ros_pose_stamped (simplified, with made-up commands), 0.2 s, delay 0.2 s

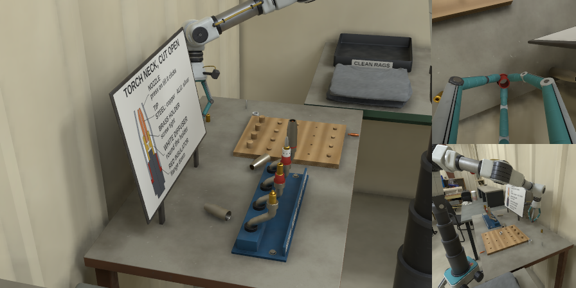R 536 -544 52, 9 23 -97, 96 23 14, 17, tips 0 -15 199, 12 7 199, -14 8 199. Base. Camera 832 1052 869, -20 -86 -48, -97 24 -2
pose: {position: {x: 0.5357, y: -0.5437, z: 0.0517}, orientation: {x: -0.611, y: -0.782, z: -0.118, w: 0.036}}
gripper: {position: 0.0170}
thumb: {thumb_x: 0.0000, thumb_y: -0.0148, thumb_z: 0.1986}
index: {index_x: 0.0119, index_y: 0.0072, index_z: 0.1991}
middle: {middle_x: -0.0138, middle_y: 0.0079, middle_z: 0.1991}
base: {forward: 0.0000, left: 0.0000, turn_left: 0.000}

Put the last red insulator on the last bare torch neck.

pose: {position: {x: 0.5211, y: -0.5413, z: 0.0660}, orientation: {x: -0.611, y: -0.782, z: -0.119, w: 0.037}}
gripper: {position: 0.0023}
thumb: {thumb_x: 0.0000, thumb_y: -0.0050, thumb_z: 0.1956}
index: {index_x: -0.0010, index_y: -0.0005, index_z: 0.1942}
middle: {middle_x: -0.0006, middle_y: 0.0001, middle_z: 0.1946}
base: {forward: 0.0001, left: 0.0001, turn_left: 0.000}
